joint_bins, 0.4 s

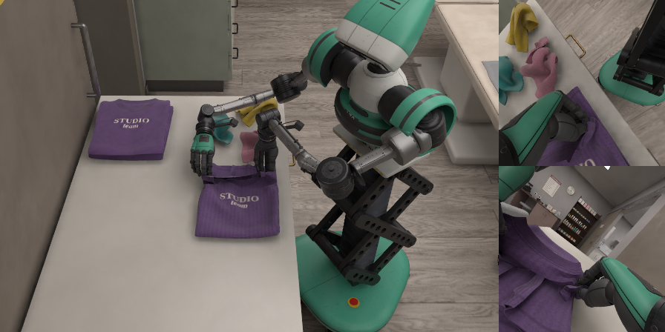R joints 11 40 -3 89 105 -61 -75, 505 -243 846, 28 47 -84, 43 72 54, 0, tips 15 43 124, 22 53 126, 4 51 126, -13 47 121, -28 49 109. L joints 73 -4 -88 89 69 -89 -28, 320 -134 852, 27 47 -84, 41 73 54, 0, tips 16 -40 125, 22 -53 126, 5 -50 125, -13 -47 122, -27 -49 109. Torso joints 264. Base. Camera 1096 1032 2139, -38 -64 -67, -86 50 1

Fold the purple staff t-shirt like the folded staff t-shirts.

123 122 136 120 139 122 112 0 128 128 128 128 128 128 128 128 128 128 128 128 128 128 128 132 107 117 110 122 115 135 0 128 128 128 128 128 128 128 128 128 128 128 128 128 128 128 128 128 128 128
